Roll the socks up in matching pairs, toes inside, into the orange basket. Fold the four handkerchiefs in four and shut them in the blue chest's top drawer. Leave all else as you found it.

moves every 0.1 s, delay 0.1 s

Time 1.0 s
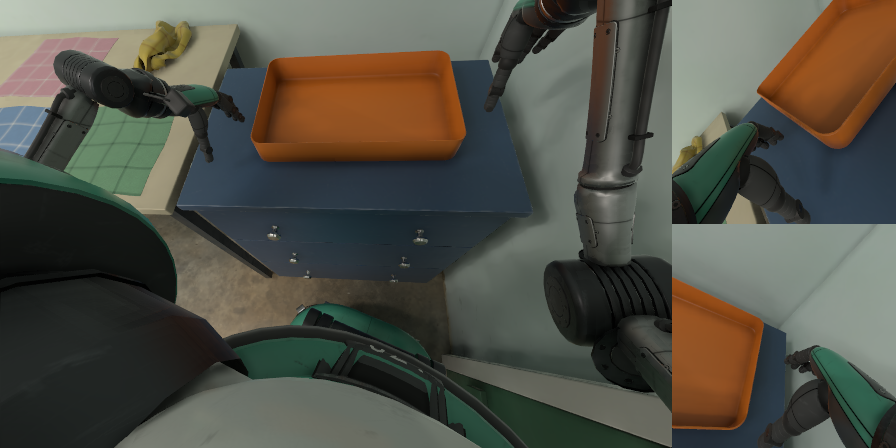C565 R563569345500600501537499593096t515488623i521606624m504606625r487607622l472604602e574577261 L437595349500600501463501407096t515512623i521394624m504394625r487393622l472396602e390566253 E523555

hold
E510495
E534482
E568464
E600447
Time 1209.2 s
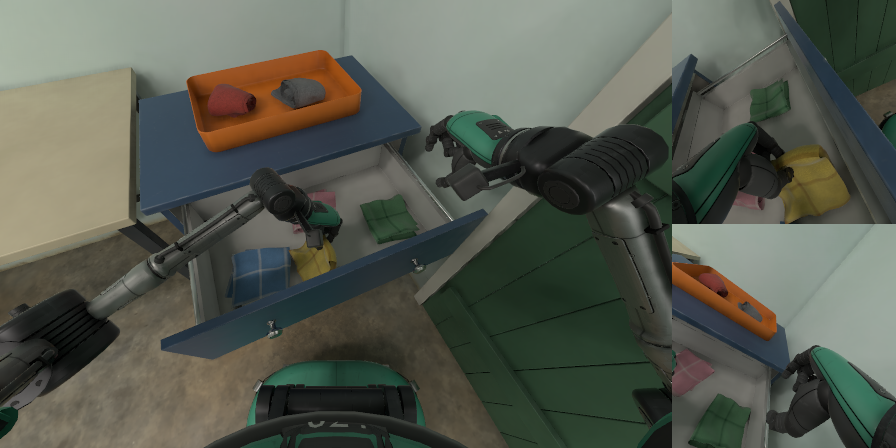C557 R547574330491593536478463590032t515514624i515579626m506543574r490540565l478540559e606586239 L497628320488598484419481444000t515460623i516446624m507455563r490457556l478458551e417585262 E500545

L510503505497501504500
L509503505498501505500
L509503504498500505500
L509502505497500505500
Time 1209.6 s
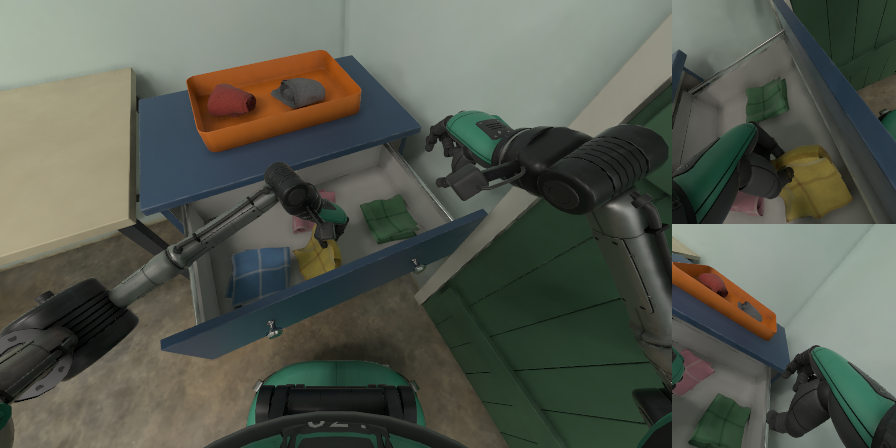C557 R547574330491593536478463590032t515514624i515579626m506543574r490540565l478540559e606585239 L500630322483596480420475446000t515460623i516446624m507455563r490457556l478458551e423585267 E500545

L509502504497501504500
L509502504498501504500
hold
L502500501
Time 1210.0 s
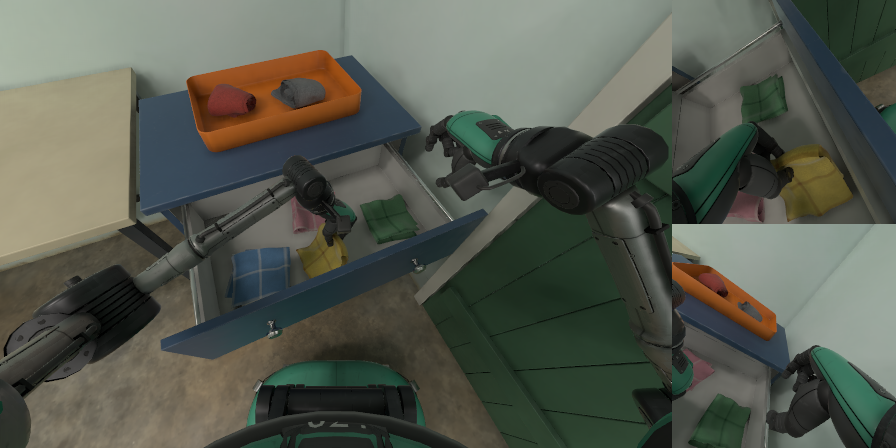C557 R547574330491593536478463590032t515514624i515579626m506543574r490540565l478540559e606585239 L503631323477594476422467447000t515460623i516446624m507455563r490457556l478458551e430584271 E500545

hold
hold
L501500500499500500500
L504503502498500503500
L507506504497500506500
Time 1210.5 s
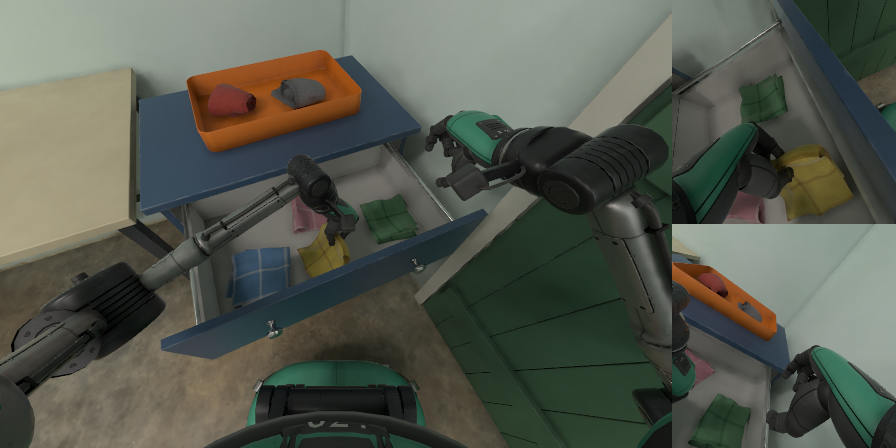C557 R547574330491593536478463590032t515514624i515579626m506543574r490540565l478540559e606586239 L504631324476594475422466447000t515460623i516446624m507455563r490457556l478458551e431584272 E500545

L508508505496500507500
L509508505496500507500
L509508505496500507500
L508508505496501506500
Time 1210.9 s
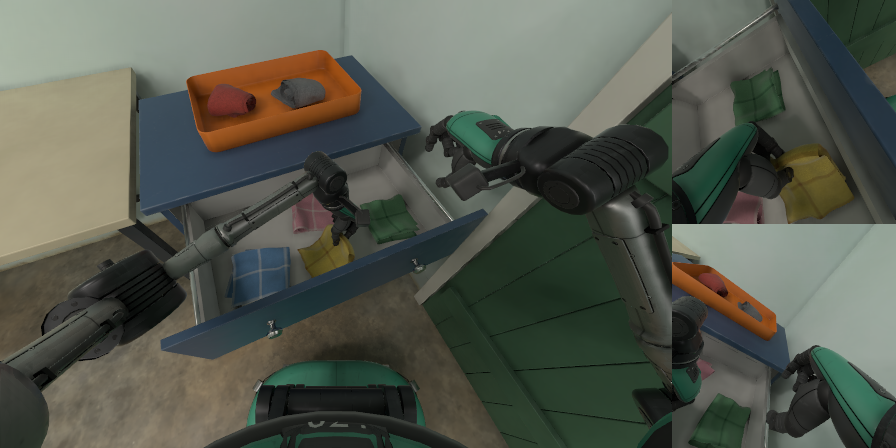C557 R547574330491593536478463590032t515514624i515579626m506543574r490540565l478540559e606585239 L507634325468590470425456450000t515459623i516446624m507455563r490457556l478458551e439582276 E500545

L507508504497501506500
L508508503498501506500
L508508504498500506500
L507508503497500505500
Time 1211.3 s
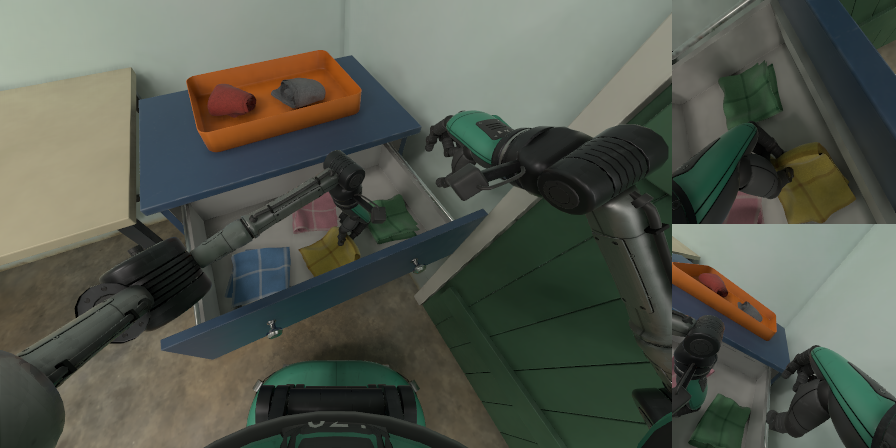C557 R547574330491593536478463590032t515514624i515579626m506543574r490540565l478540559e606585239 L510638327459585466429447453000t515459623i516446624m507455563r490457556l478458551e448580280 E500545

L507508503497501505500
L507508503498501505500
L506507503498501505500
L505506503e515490506
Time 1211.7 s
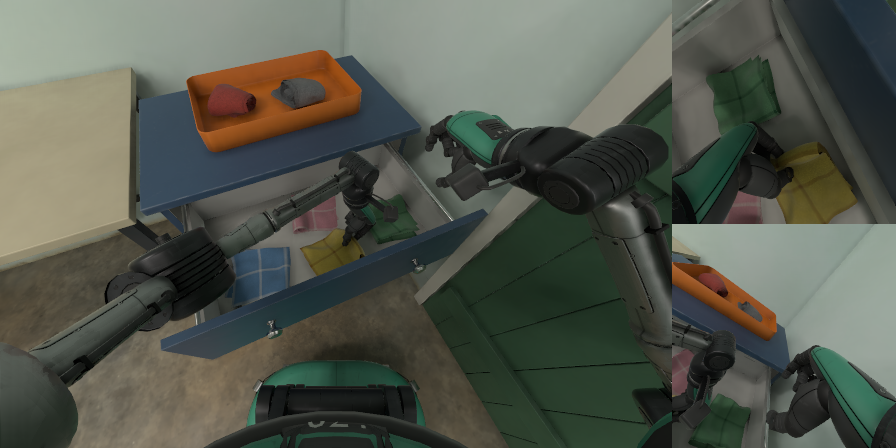C557 R547574330491593536478463590032t515514624i515579626m506543574r490540565l478540559e606585239 L513641328453579462433439456000t515459623i516446624m507455563r490457556l478458551e457577282 E500545

L505506502499501502500e513490506
L504506502499500502500e514490505
L505506502498500503500e517491503
R500499500 L504505503e517492503
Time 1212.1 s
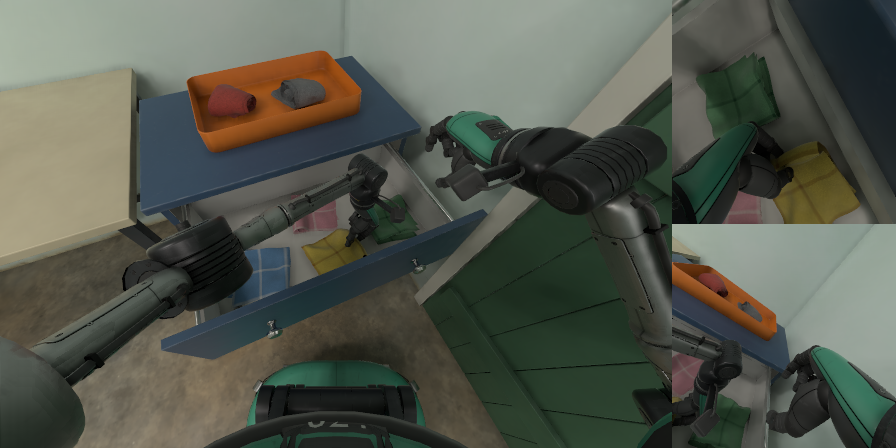C557 R547574330491593536478463590032t515514624i515579626m506543574r490540565l478540559e606586239 L515644329449576460436435459000t515459623i516446624m507455563r490457556l478458551e464573284 E500545

L502503501500501502500e510495501
L500500501e503497501
L501500499500500500500
L500500500
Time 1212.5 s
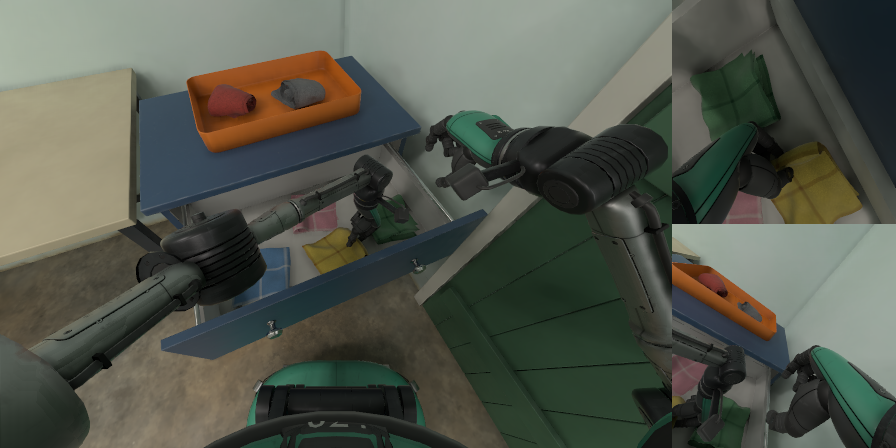C557 R547574330491593536478463590032t515514624i515579626m506543574r490540565l478540559e606586239 L516646330446574460437433460000t515459623i516446624m507455563r490457556l478458551e468570285 E500545

hold
hold
hold
L501499500t503480491i504519491m500500501l500500501
L501498500t501494497i501507497m500500502r501502503l501502503
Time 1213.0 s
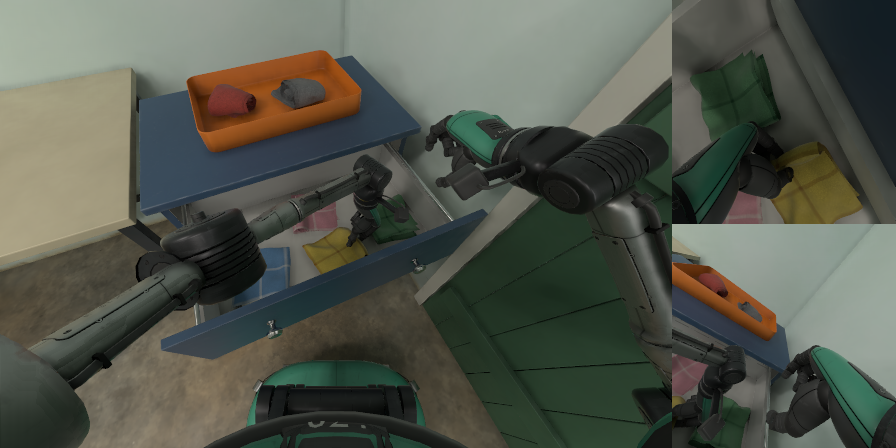C557 R547574330491593536478463590032t515514624i515579626m506543574r490540565l478540559e606586239 L516646330446574460437433460000t515459623i516446624m507455563r490457556l478458551e468570285 E500545

L502498501t500508501i499493501m500500506r500502505l501501504
L501498501t500512502i499489502m500501509r500501508l500501504e499495504
L502498501t500513502i499488502r500501506l500501503e498494503
L501498501t500505501i499496501m500501504r500500504e498495502
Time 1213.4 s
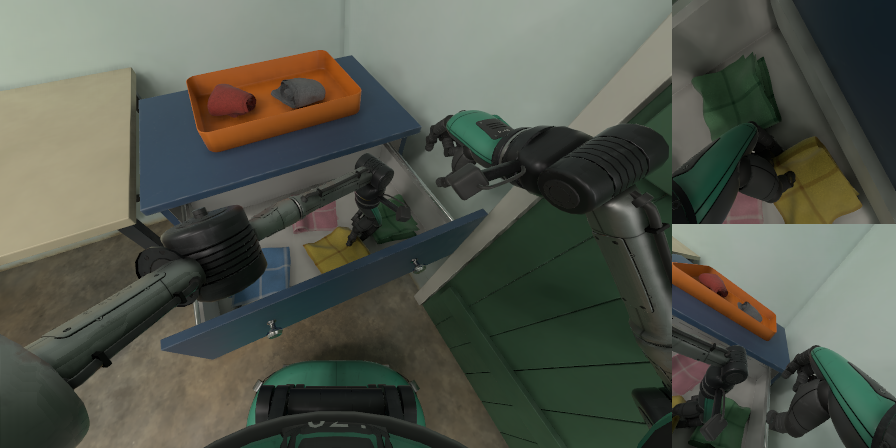C557 R547574330491593536478463590032t515514624i515579626m506543574r490540565l478540559e606585239 L517645330446574460437433460003t515465623i516440625m507456569r490459562l478459555e469569285 E500545

L503498501t500506500i499495500m500500502r500500502l500500502e502495501
L504498502t500507500i500493500l500500502e504494501
L505498502e506493500
L504498502e506494500
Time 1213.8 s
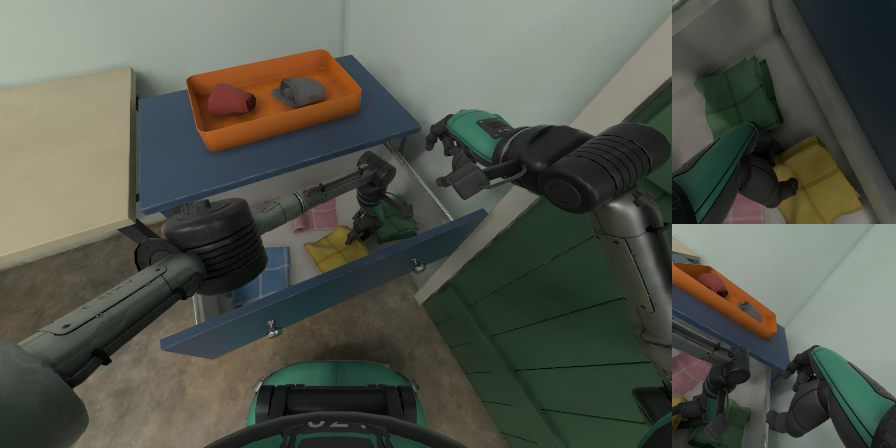C557 R547573330491593536478463590032t515514624i515579626m506543574r490540565l478540559e606585239 L518644330446574460437433460018t515476624i515429626m507456574r490460566l478460558e470566286 E500545

L504498502l501500501e507494500
L505498502501500499500t500501500e507495500
L507497503t500502500i500498499e508494500
L508496504501500498500t500502500e509493500
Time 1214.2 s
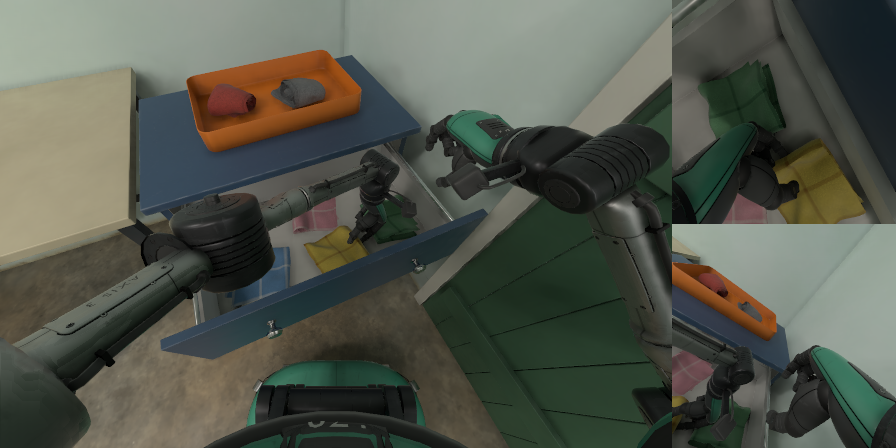C557 R547574330491593536478463590032t515514624i515579626m506543574r490540565l478540559e606586239 L520644331447575460437434460022t515479624i515427626m507456574r490460566l479460559e473564287 E500545

L508497504501500498500e509494500
L509496504501500498500e509494499
L509496504501500498500e510495499
L509496504501500498500e510495498
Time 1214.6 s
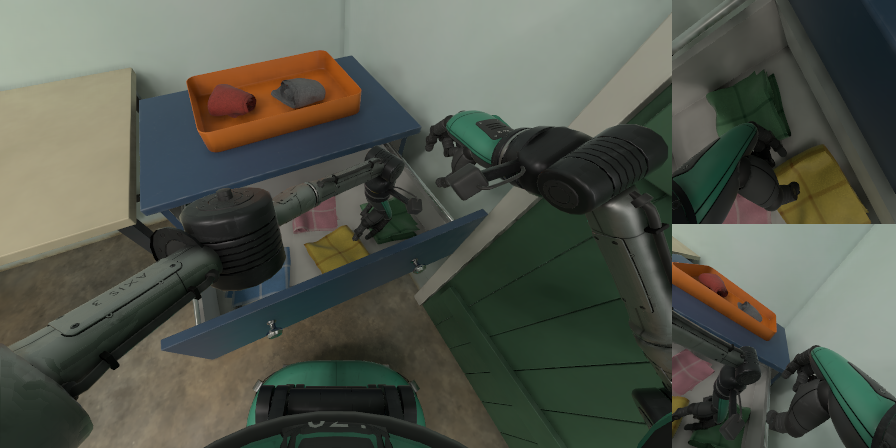C557 R547574330491593536478463590032t515514624i515579626m506543574r490540565l478540559e606585239 L523643333449576461435436459024t515480624i515425625m507456574r490460566l479460559e477562286 E500545

Le506497498
L502499501
hold
hold
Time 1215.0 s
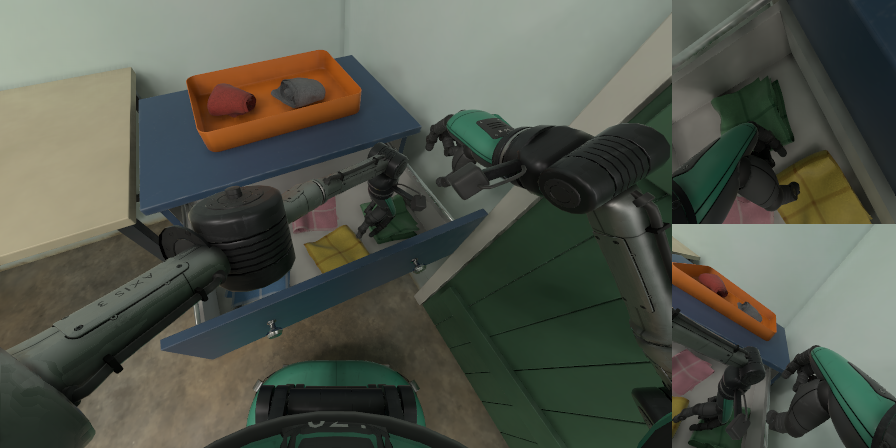C557 R547574330491593536478463590032t515514624i515579626m506543574r490540565l478540559e606585239 L526641334450578462434437459024t515480624i515425625m507456574r490460566l479460559e480560286 E500545

L499495500501500497500t500499500i499501500
L497489499502500494500t500495499i500502500
L494485498503501493500t500499500i500501500
L494485497503501493500t500501500e460501510
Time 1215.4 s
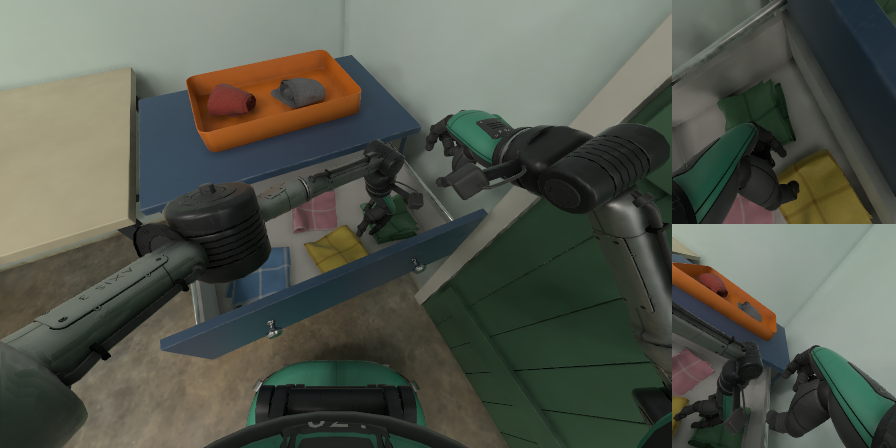C557 R547574330491593536478463590032t515514624i515579626m506543574r490540565l478540559e606585239 L525639334454581464431442457021t515478624i515427625m507456574r490460566l479460559e472562288 E500545

L495485497502500493500
L494485497502500493500t500498500i500502500
L490483495503501492500t500497500i500504500
L484480493504502491500
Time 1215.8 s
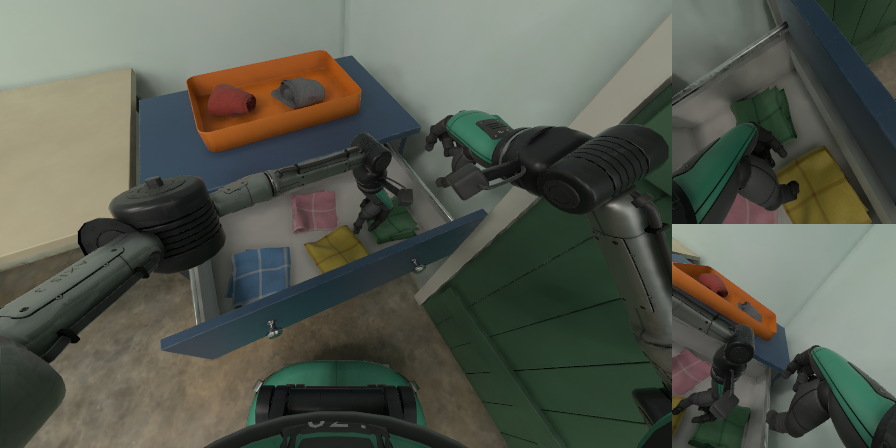C557 R547574330491593536478463590032t515514624i515579626m506543574r490540565l478540559e606585239 L523633333461586468426450456022t515479624i515427625m507456574r490460566l479460559e456562291 E500545

L481478491504502491500t501494499i501505499r500500499
L481478491504502491500t500499500i500500501r500501500
L481479491504503491500t500495499i500505499r500500499
L481479491504503491500t501486497i501514497m500500497r500500497l500500498
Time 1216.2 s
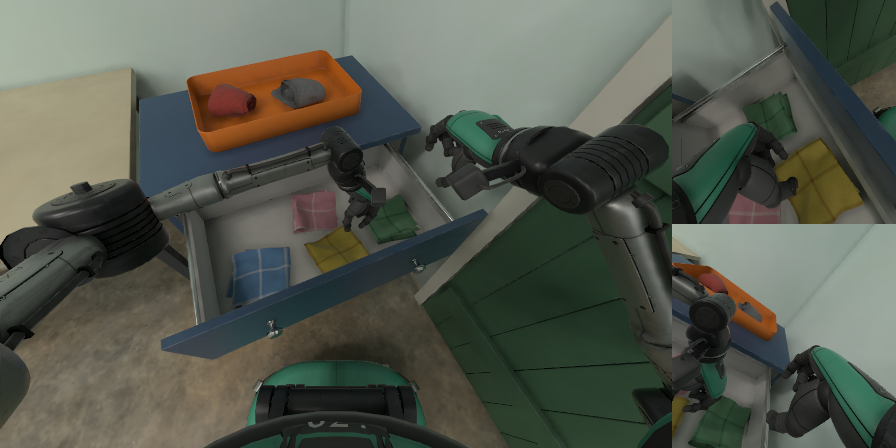C557 R547574330491593536478463590032t515514624i515579626m506543574r490540565l478540559e606585239 L516623330474594476418466455015t515474624i516431625m507456574r490460566l479460559e437563290 E500545

L481479491504502491500t500502500i500499500m499500500r500499500l500501500
L482478491505502491500t500504502i499496502r500500501
L481478488505502492500t499504501i499496501m500500502l500500501e464493486
L480477486506502493500t501492498i501508498m500500499r500500499l500499499
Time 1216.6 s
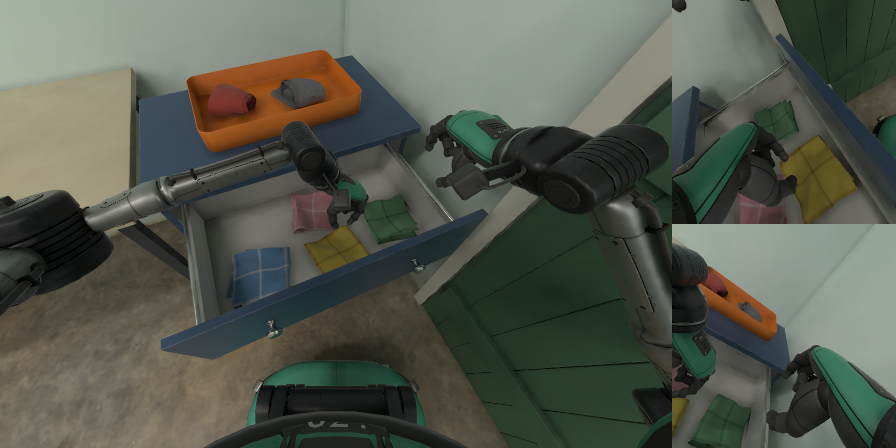C557 R547574330491593536478463590032t515514624i515579626m506543574r490540565l478540559e606585239 L508614327486598485413480456013t515473624i515433625m506456574r490460565l479461559e421562285 E500545

L480476485506502493500t500497499i500503499m500501500r500500501l501500500
L480476484506502493500t501493499i501507499m500500498r500500499l501500499
L479477484507502493500t499502501i499498501m500500501r500500501l500500501
L481478485506502494500t500496499i500504499m500500499r500500499l500500499
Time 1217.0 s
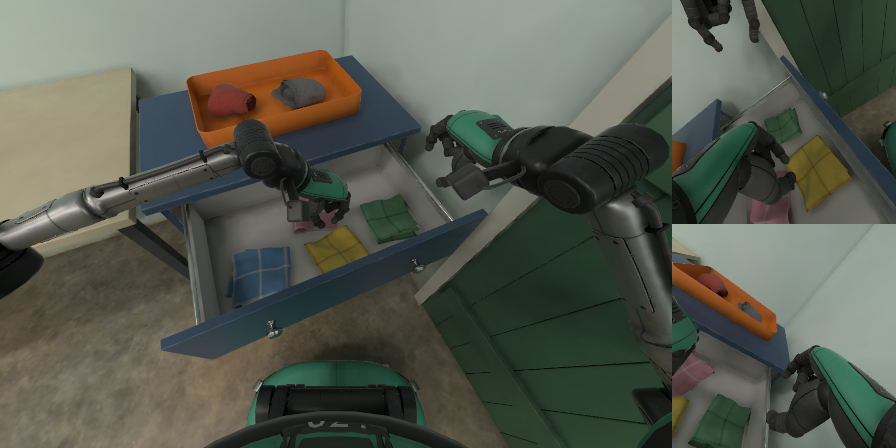C557 R547574330491593536478463590032t515514624i515579626m506543574r490540565l478540559e606585239 L501606321494600494410492457004t516467623i516439624m506457573r490460565l479461559e406559277 E500545

L488486490503502496500t499506501i499495501m500500502r500500501l500500501
Lm500500501
L500500500500500500500
Lt500502501
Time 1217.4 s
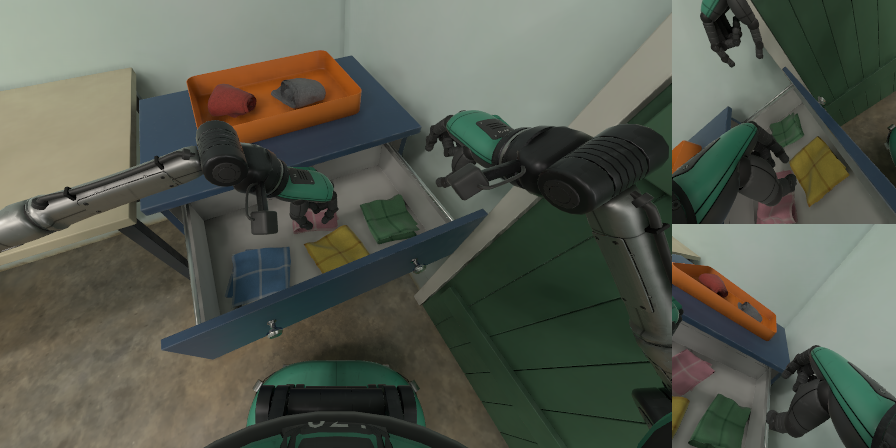C557 R547574330491593536478463590032t515514624i515579626m506543574r490540565l478540559e606586239 L496600317501600500409501459009t515471624i515436625m506456574r490460566l479461560e398556271 E500545

L500500500
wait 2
L507500490t500499500
L515499480
L518499475501501501500
